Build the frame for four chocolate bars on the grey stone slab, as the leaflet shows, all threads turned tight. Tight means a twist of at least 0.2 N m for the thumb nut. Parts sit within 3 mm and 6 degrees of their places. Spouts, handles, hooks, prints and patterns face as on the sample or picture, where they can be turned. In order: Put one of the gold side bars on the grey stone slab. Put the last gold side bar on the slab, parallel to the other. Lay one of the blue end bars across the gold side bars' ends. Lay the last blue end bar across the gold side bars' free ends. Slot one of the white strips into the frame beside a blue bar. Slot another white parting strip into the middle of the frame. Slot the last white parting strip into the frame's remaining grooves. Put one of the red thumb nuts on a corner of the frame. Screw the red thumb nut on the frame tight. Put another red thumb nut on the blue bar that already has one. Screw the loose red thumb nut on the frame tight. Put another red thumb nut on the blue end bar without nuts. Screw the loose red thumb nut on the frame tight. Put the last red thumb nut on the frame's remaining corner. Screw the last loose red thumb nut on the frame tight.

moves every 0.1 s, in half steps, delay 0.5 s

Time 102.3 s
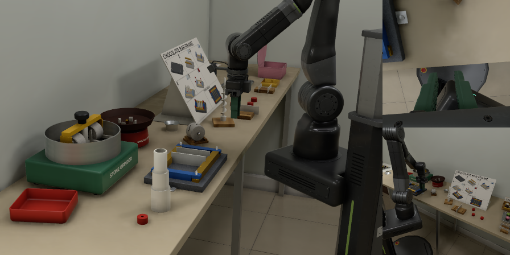C519 R541631668500600499532501595022e603505653

R528508612
R526512613
R521514614
R515516615
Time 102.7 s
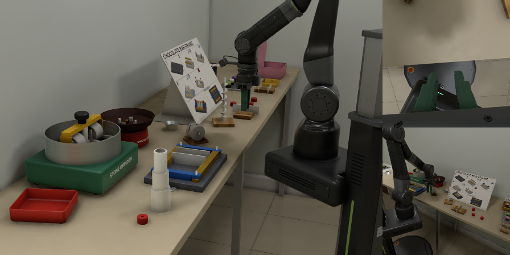C519 R551632690500600499532501595022e600505654

R511518616
R508520615
R504522616503502501500
R501522608
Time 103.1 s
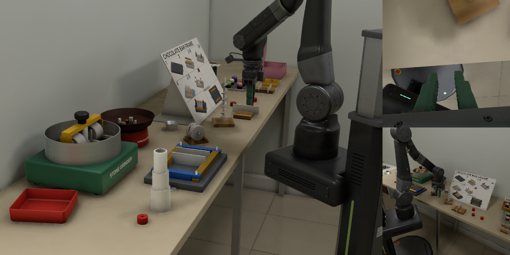C519 R557634714500600499532501595022e591507665

R502520595
R502514574
R501508548
R500504524
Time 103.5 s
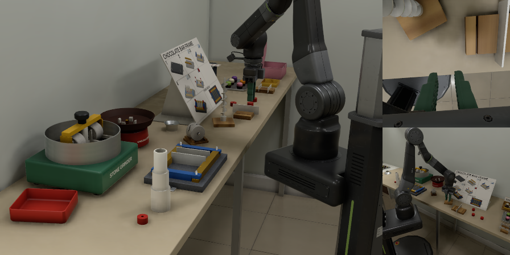C519 R560638738500600499532501595022e582512683

hold
hold
hold
hold
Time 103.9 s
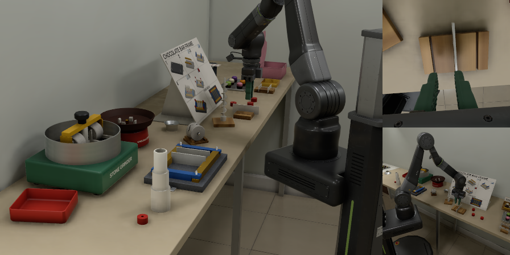C519 R560642757500600500533500595022e579517695

hold
R499498496
hold
hold
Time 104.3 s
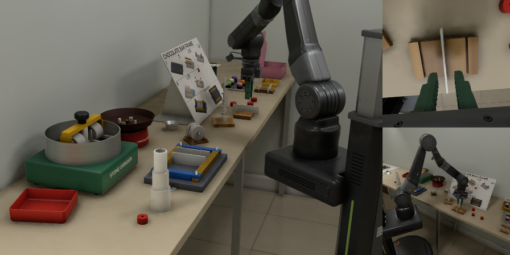C519 R560642759500600500533500595022e579518696

hold
R499508498
R499518498
R497528499
R497536499
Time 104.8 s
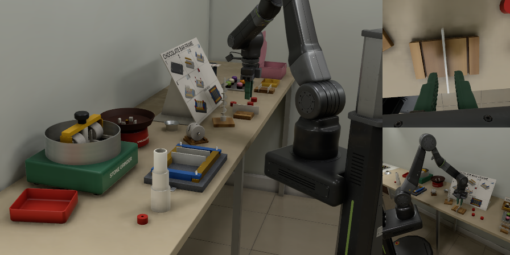C519 R560642758500600500533500595022e579518696

R499540498
R502538499
R502528499
R501520497
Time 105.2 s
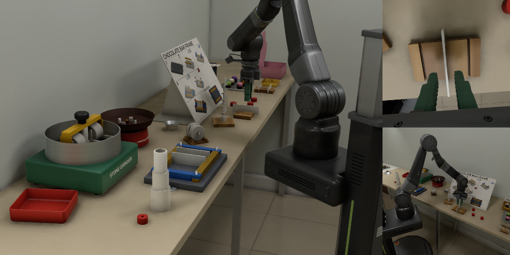C519 R559646758500600500533500595022e577519698

R501510497
hold
hold
R500498500500500500478
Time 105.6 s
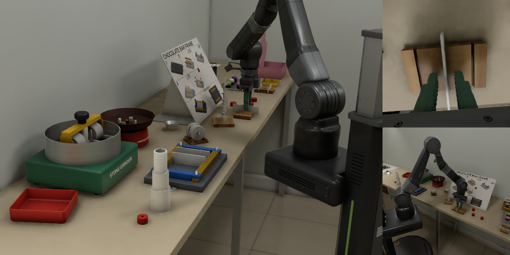C519 R559654759500600500533500595022e574523703

hold
hold
hold
hold
hold
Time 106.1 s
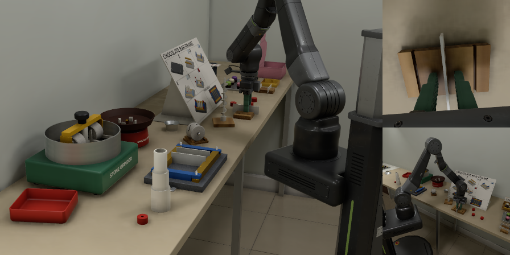C519 R559655759500600500533500595022e573523704

hold
hold
R501488497
R501474497
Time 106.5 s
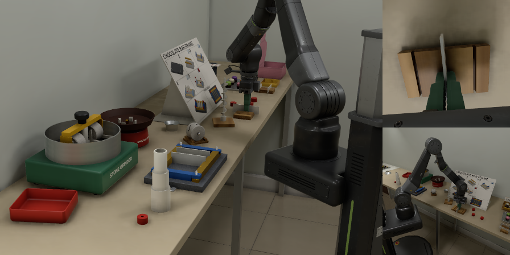C519 R559655759500600500533500595002e573523704

R502450496
R504432492
R513424469
R522426444
R530442419
R531460404
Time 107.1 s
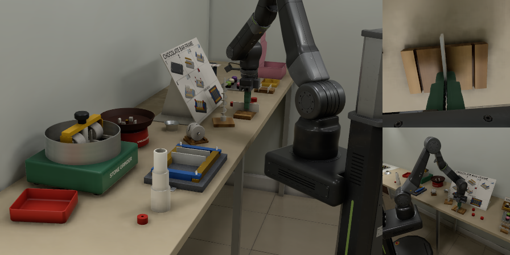C519 R559650758500600500533500595002e575521700

R521474396
R509480392
R490488393
R476494393
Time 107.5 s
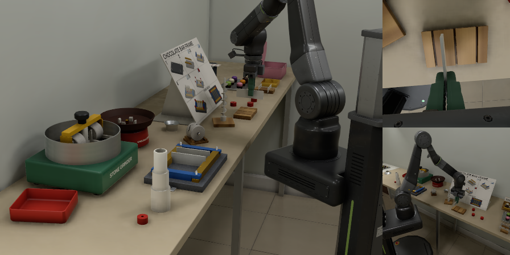C519 R563635748500600501533499595002e584512684

R467498394
R464500397
R461500396
R462500395
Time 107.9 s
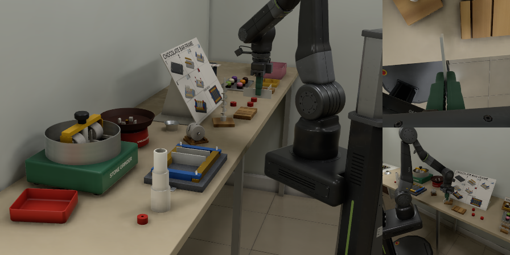C519 R565631725500600501533499595002e594506666

R462500395
R461500396
R461500396
R461500396
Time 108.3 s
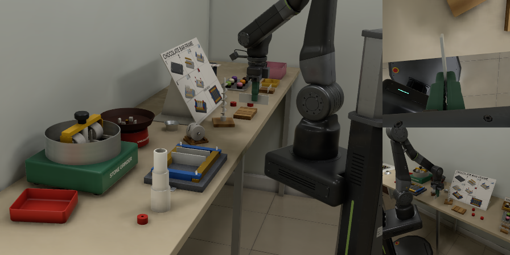C519 R558630702500600501533499595002e601505655

R461500396
R458502398
R453504399
R450504398497500499500
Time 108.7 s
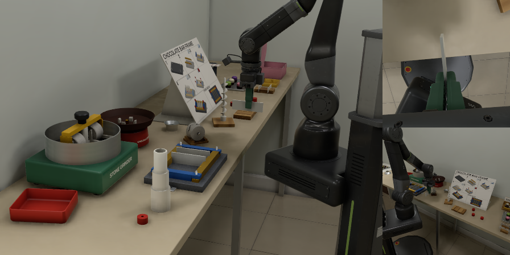C519 R550630680500600502533499595002e608505652

R447506401
R445508402
R442508404
R439510406
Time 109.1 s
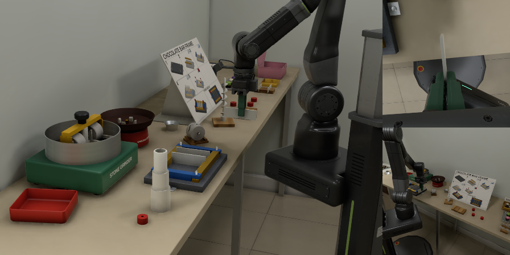C519 R541631658500600501533499595002e605505653

R434512410
R432514411
R432516414
R431516416
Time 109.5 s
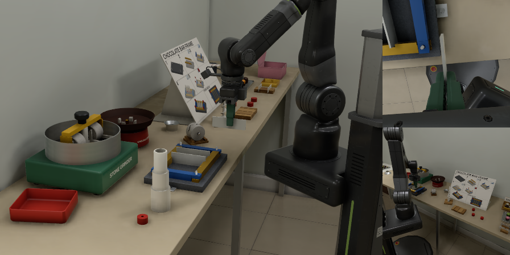C519 R530632637500600501533499595002e592506647

R438514426
R450510440
R466506460
R480504475
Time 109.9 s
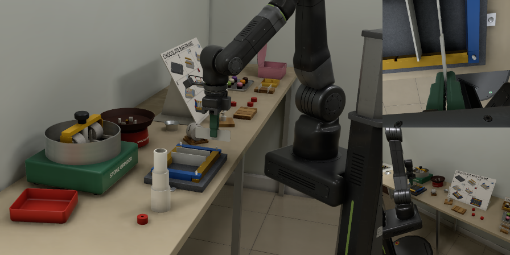C519 R516635617500600501533499595002e577510636

R492502488
hold
hold
hold
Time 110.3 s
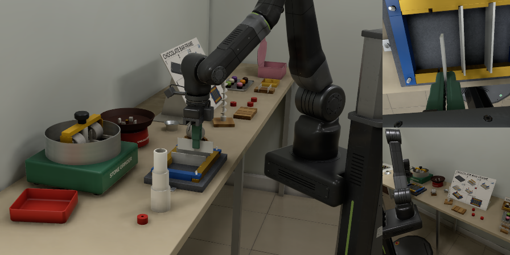C519 R505638604500600501533499595002e568515627

hold
hold
R501498504
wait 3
R496502505
R488506508
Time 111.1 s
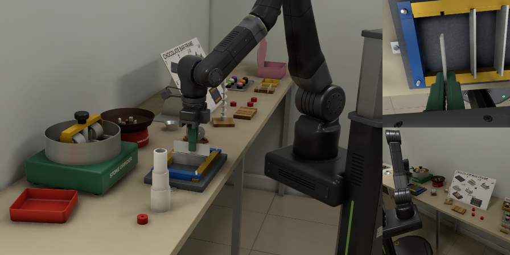C519 R504638603500600500533500595002e567515626

R478512510
R473516511500498500500
R481522511
R490524507
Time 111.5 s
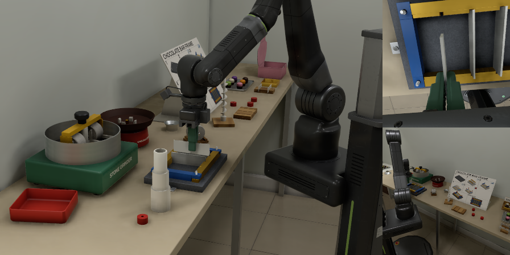C519 R503638603500600500533500595002e566516626

R497524502
R499522503
R501520502
R501518502
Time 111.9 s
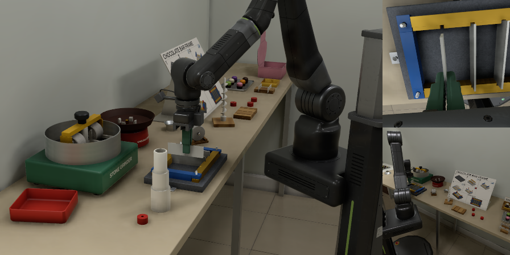C519 R498642605500600500532499595002e561518625

R501520502
R502522503
R501518502
R501514502
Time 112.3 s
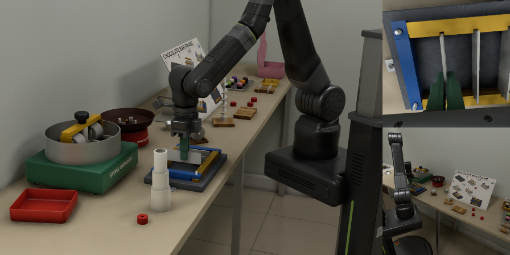C519 R498647605500600500532500595002e558520624

R501508502
hold
hold
R504500502500500500514
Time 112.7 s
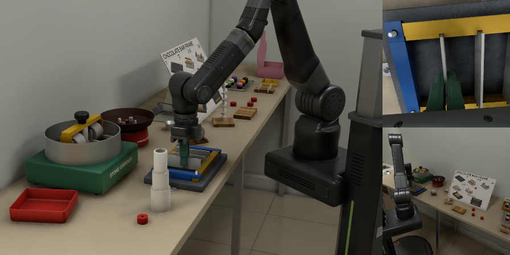C519 R498651605500600500532500595002e555522622

hold
R501500502
hold
R501494502
R501484502
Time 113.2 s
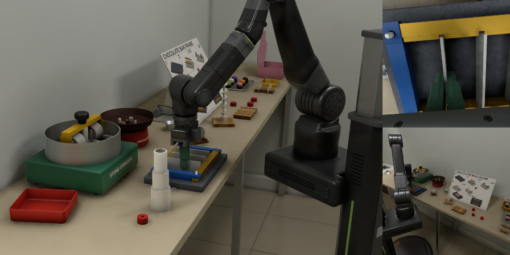C519 R498652605500600500532500595002e555522622

R500466500
R496448498500498500500
R482438488500494500525
R456436474500488500500
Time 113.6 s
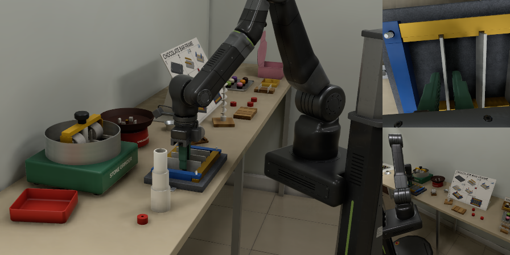C519 R498652605500600500532500595016e555522622

R434448460500482500500
R422464449500478500500
R422474439500476500500
R428480433500476500500
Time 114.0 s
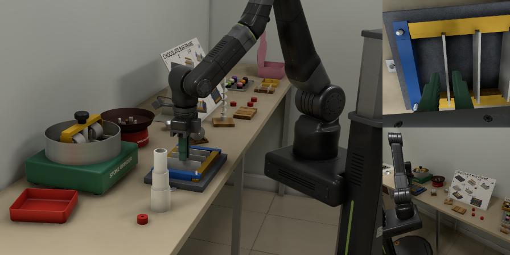C519 R496642604500600500530500595016e560519624

R438486423498476501500
R449492414498476501500
R461498408498476501500
R471506404500476500500
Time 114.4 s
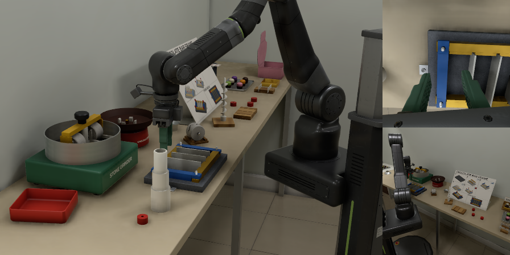C519 R480633593500600501515499599041e553524620

R484516402500476500500
R500530403498476501500
R513538409498476501500
R522546415498476501500
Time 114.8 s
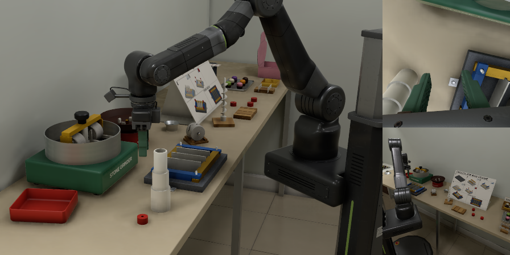C519 R469632575500600500497500600041e545534610

R526546424498478501500
R524540435498482501500
R517528454500486500500
R511518471499492498500
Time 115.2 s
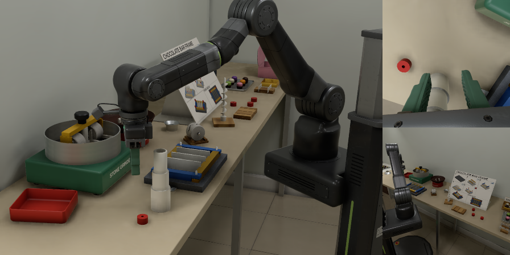C519 R468638554500600501479499598041e542544597

R507510486499496498500
hold
hold
R499498503498500501500
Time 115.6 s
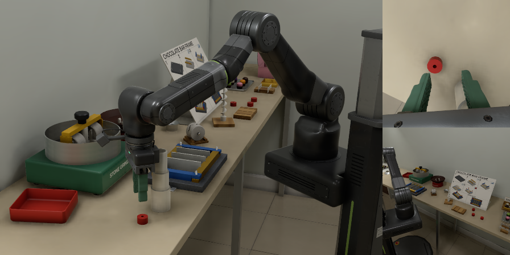C519 R472646539500600501465499594041e543552588

hold
hold
R501504502
R501514502
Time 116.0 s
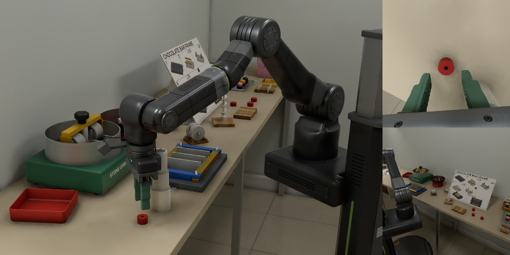C519 R473648537500600500463500593041e543554587

R499526503
R499532503
R501534502
R501534502
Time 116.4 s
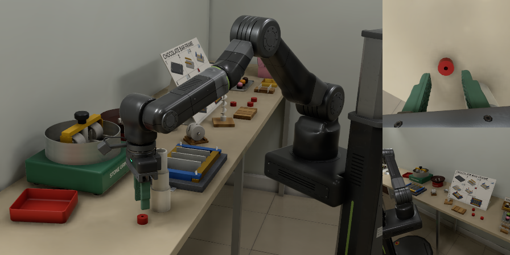C519 R473648537500600500463500593041e543553587

R501526502
R499518503
R499508503
R502502503
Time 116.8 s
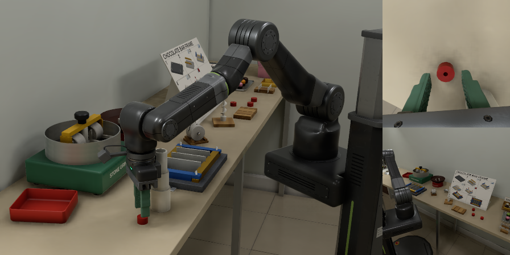C519 R473655537500600500463500593041e541556586

hold
R501498502500500500460
hold
hold
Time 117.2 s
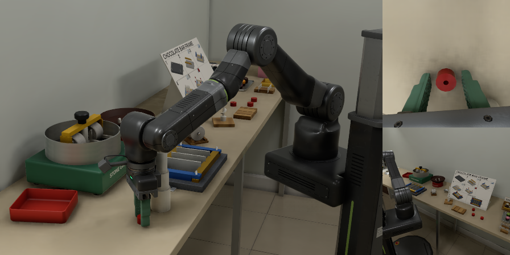C519 R473660537500600500463500593041e540558585

hold
hold
hold
hold
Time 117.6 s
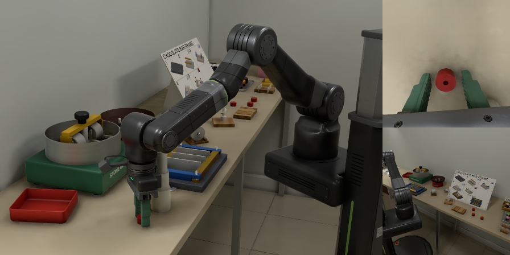C519 R473660537500600500463500593041e541558585

hold
hold
hold
R501488502
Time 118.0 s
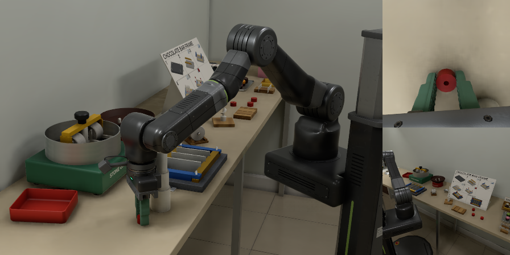C519 R473660537500600500463500593025e541558585

R501472502
R501446502
R504428502500498500500
R517420503500484500500
R534426504500468500500
R561444504500446500500
R581462508500426500500
R584472520500416500500
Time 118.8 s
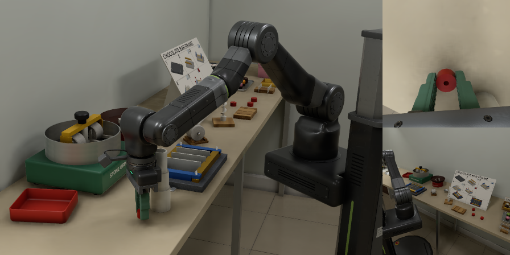C519 R473652537500600500463500593025e543554587

R578478537500414500500
R569484555502412499500
R560488570502412499500
R554490579500414500500
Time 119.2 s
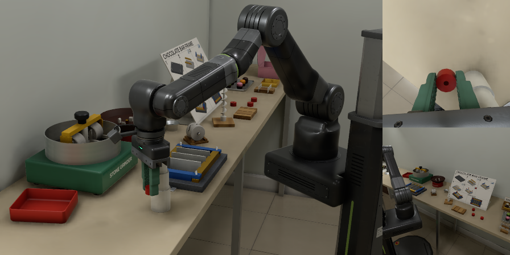C519 R483638537500600500436500577025e552541591

R547490584500414500500
R537494586500412500500
R525498587500412500500
R514500588502412499500
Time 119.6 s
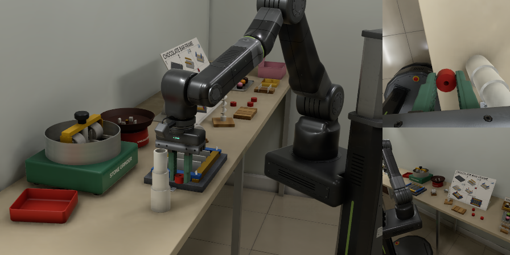C519 R499634546500600500402500522025e563529600

R502502588502414499500
R491506583500422500500
R487508574500432500500
R487506552500450500500
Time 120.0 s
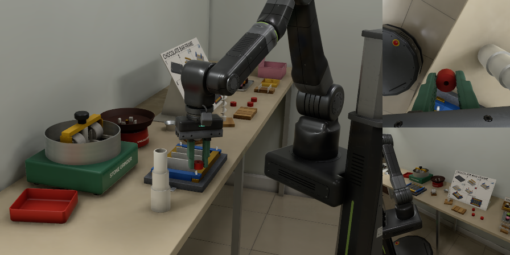C519 R508633564500600500409499458025e569520612

R491504533501468502500
hold
R501498504500496500500
R501498502
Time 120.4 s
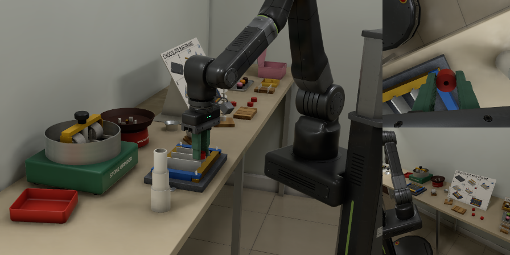C519 R508634582500600500449500414025e570516620

hold
R501500502
R501506502
R501514502
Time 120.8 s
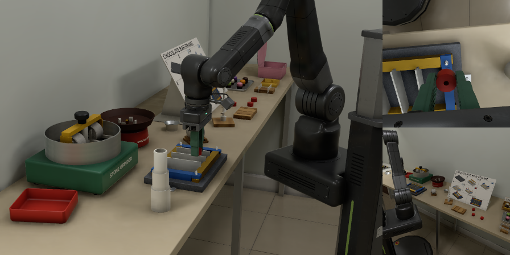C519 R506635588500600500468500405025e569516621

R501524502
R503532501
R503534501
R501530502
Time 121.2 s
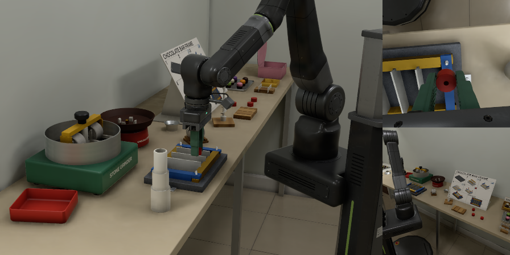C519 R506635588500600500468500405025e569516621

R499526503
R501522502500492500500
R501516502498454501500
R501510502498412501500
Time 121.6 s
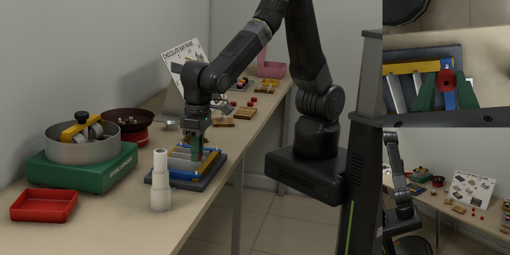C519 R506641587500600500468500405025e566518618

R501508502500392500500
R501508502500396500500
R501508502500436500500
R501506502500478500500
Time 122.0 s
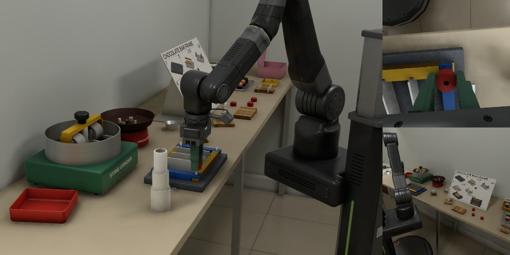C519 R506646587500600500474500403025e563520616

R501504502
hold
hold
R501502502500546500500
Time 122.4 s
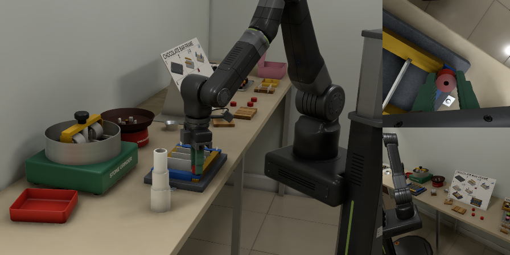C519 R506648588500600500545500411025e562521615

R501502502500594500500
R501502502500612500500
R501502502500614500500
R499502503500614500500
